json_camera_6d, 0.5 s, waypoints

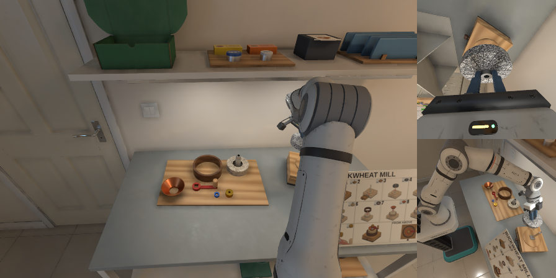R 431 -7 835, 47 61 65, -31 -57 76, 26. Base. Camera 784, 0 -79 -61
{"arm": {"position": [0.431, -0.007, 0.835], "rotation": [-0.828, 0.556, 0.075, -0.314, -0.569, 0.760], "gripper": 0.026}, "base": [0.000, 0.000, 0.000]}

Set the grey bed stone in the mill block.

{"arm": {"position": [0.519, -0.011, 0.863], "rotation": [-0.849, 0.509, 0.145, -0.219, -0.588, 0.779], "gripper": 0.000}, "base": [0.000, 0.000, 0.000]}
